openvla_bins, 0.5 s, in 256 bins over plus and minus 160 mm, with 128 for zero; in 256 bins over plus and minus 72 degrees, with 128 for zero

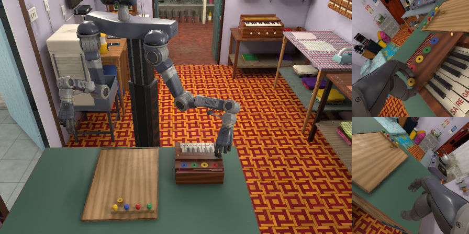R -544 56 1500, 0 83 56, 12 56 -82, 64, tips 15 7 125, 24 86 125, 6 86 125, -10 40 66, -22 39 59. L 219 178 1421, -1 82 57, 34 -53 78, 30, tips 15 -24 124, 24 -69 125, 6 -69 125, -10 -40 64, -21 -39 58. Base. Camera 1890, 0 -83 -56

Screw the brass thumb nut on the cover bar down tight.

128 128 128 128 128 128 170 128 128 128 128 128 128 128 128 128 128 128 128 128 128 128 127 129 128 129 48 73 80 128 128 128 128 128 128 128 128 128 128 128 129 128 128 128 128 128 128
